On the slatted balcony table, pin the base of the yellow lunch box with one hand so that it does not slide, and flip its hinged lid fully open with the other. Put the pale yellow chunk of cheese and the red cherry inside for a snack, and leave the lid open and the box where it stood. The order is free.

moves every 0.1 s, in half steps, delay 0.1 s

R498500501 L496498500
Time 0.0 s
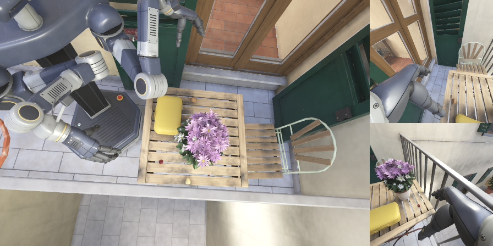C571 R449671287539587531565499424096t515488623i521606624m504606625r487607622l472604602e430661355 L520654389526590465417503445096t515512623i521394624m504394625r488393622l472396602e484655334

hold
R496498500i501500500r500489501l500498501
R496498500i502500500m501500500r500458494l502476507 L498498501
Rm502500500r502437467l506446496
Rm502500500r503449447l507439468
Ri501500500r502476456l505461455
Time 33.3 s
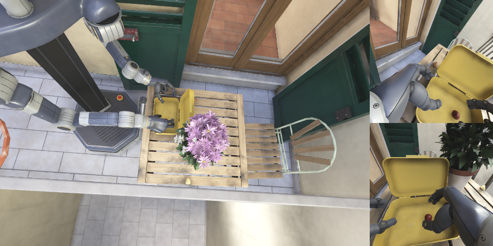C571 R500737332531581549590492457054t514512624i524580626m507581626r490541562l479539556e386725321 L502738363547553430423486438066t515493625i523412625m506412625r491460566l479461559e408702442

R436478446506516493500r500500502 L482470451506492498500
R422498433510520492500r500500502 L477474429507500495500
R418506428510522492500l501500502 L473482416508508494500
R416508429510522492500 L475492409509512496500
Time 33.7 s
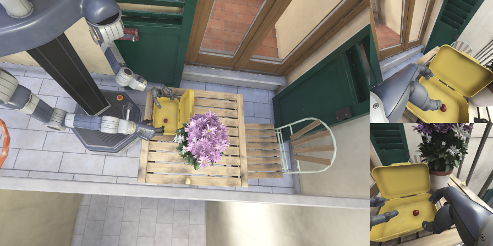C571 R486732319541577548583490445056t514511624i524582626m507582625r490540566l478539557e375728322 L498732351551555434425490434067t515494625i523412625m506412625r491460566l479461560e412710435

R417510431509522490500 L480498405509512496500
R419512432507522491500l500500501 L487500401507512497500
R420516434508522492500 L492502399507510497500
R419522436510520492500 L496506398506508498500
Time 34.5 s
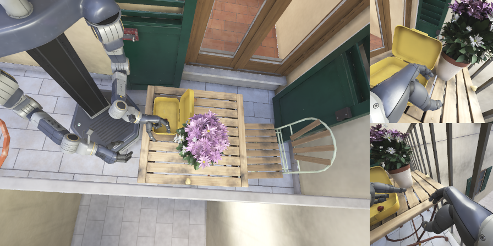C571 R451741291565564541561489422056t514511624i524582626m507582625r490540566l479539559e340725335 L495734306545560433417501445067t515494625i523412625m506412625r490460566l479461560e438729401

R459526474505506496500 L510510400504506498500
R478514488501504497500 L518510404504506498500
R492506497 L528510406502506499500
R499500503500500500500 L542508413502504499500
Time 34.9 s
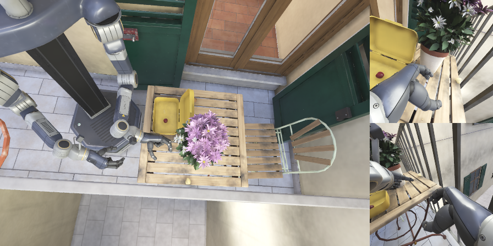C571 R443746286568562540557489418056t514511624i524582626m507582625r490540566l479539559e335723339 L498737284543561434415504448067t515494625i523412625m506412625r491460566l479461560e449727381

L556508422
L567506433
L574504443
L572502455
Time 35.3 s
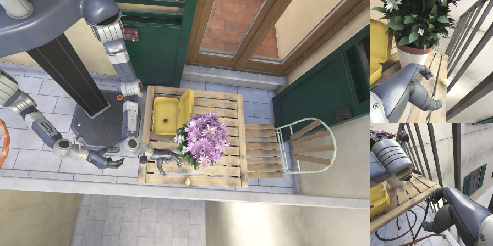C571 R443746286568561540557489418056t514511624i524582626m507582625r490540566l479539559e335723339 L511738266542562434414505449067t515494625i523412625m506412625r491460566l479461560e457721365

L568500465
L555498475
L536498487
L520498496
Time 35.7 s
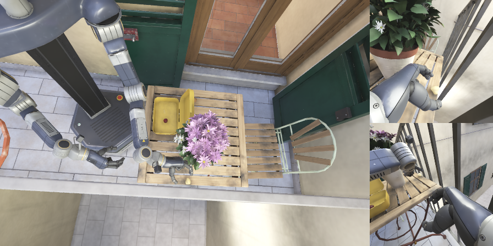C571 R443746286568561540557490419056t514511624i524582626m507582625r490540566l479539559e335723339 L524739258542562433414504449067t515494625i523412625m506412625r490460566l479461560e463714355

hold
L501498502
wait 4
L499498503
R501500502
L499498503
hold
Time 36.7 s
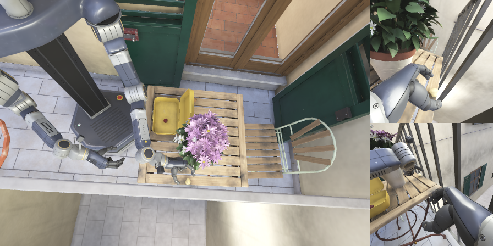C571 R443747286568561540557490419056t514511624i524582626m507582625r490540566l479539559e335723339 L526738258542561433414504449067t515494625i523412625m506412625r490460566l479461560e464713354

hold
L503508501503504497500t500496500i500505500m500505500
L508520499506508493500
L514532496508510492500t500496500i500505500m500505500
L517538493508510492500t500496500i500505500m500505500
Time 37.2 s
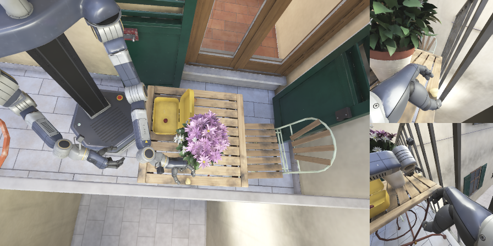C571 R443747286568561540557490419056t514511624i524582626m507582625r490540566l479539559e335723339 L527741258542562434413508452061t515492625i523415625m506415625r491460566l479461560e464713355

L514536492506506493500t500496500i500505500m500505500
L510528492t500496500i500505500m500505500
L504520494t500496500i500505500m500505500
L503514497500502500500t500496500i500505500m500505500
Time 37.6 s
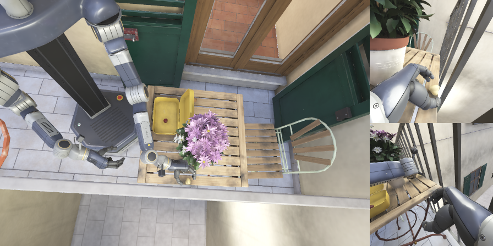C571 R443747286568561540557490419056t514511624i524582626m507582625r490540566l479539559e335723339 L530749256541563434411513457051t515487625i523421625m506421625r491460566l479461560e465711352

Lt500496500i500505500m500505500
Lt500496500i500505500m500504500
L499500503t499495500i500505500m500505500
Lt499495500i500505500m500504500
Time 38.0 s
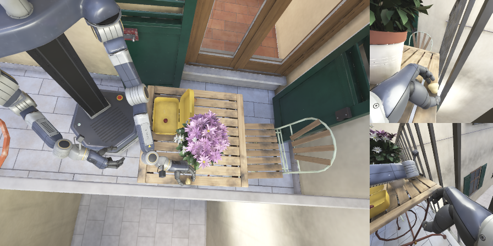C571 R443747286568561540557490419056t514511624i524582626m507582625r490540566l479539559e335723339 L531751255541563434410513458041t516483625i523427625m506427625r491460566l479461560e466710351

Lt499495499i500505500m500504500
Lt499494499i500505500m500505500
Lt499494499i500505500
Lt499496500i500505500m500505500
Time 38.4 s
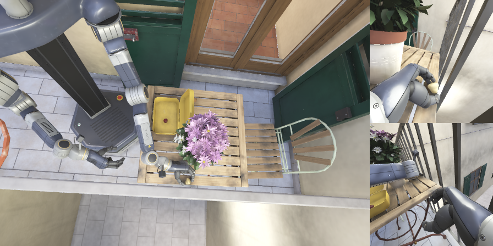C571 R443747286568561540557490419056t514511624i524582626m507582625r490540566l479539559e335723339 L530751255541563434411513457031t516479624i523434625m506431625r490460566l479461560e465710351

Lt499497500i500505500m500505500
Lt500497501i500505500m500506500
L498500501t500496500i500505500m499506500
Lt500501500i500500499m499506500
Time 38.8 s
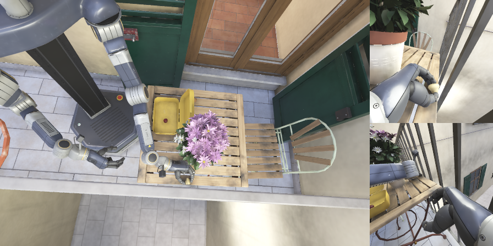C571 R443747286568561540557489419056t514511624i524582626m507582625r490540566l479539559e335723339 L531750255541563434411514457022t515474624i524439626m507435626r491460566l479461560e466710351

Li500500499m499507499
Lm500508499
Lm500508499
L496500502i500499500m500507499
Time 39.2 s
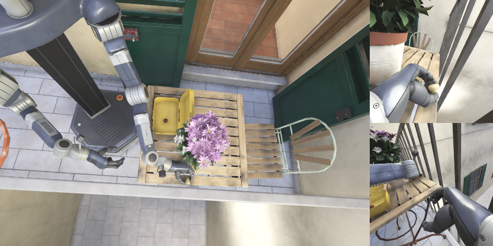C571 R443747286568561540557489419056t514511624i524582626m507582625r490540566l479539559e335723339 L531750255541563434411514457021t515476624i524439625m507440626r490460566l479461560e466710351

L493490505t500494499i500501500m499503498
L490474508t501488498i499503499m499504497r500500498l500500498
L488454514t501486497i499504499r500500497
L485448517t500493498i500502499m500503498l501500497
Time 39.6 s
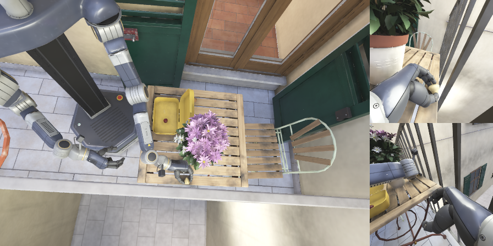C571 R443747286568561540557490419056t514511624i524582626m507582625r490540566l479539559e335723339 L530748256541563434411514457019t515475624i524440625m506442626r491460566l479461559e465711353

R499498503 L489464511t500493499m500505498r500500497
Li500503499r499500497l501499497
hold
Lt499492498r500500497l500500498
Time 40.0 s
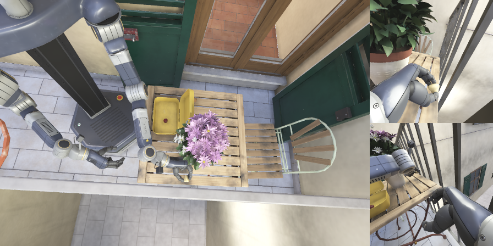C571 R443746286568561540557489419056t514511624i524582626m507582625r490540566l479539559e335723339 L528741258541563434411513457018t515474624i524440625m507442626r490460562l479461556e464714356

L499498503l500500498
Lr500499497l500500498
L493498505
L485496511
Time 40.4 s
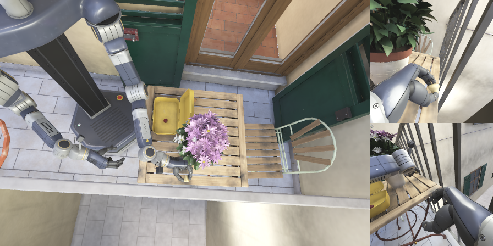C571 R443746286568561540557490419056t514511624i524582626m507582625r490540566l479539559e335723339 L528741258541563434411513457018t515474624i524440625m507442626r490459558l479460553e464714357

L469494519r500499499l500499499
L450490532
L435488542
L428486550503498501500r499499499l500499499
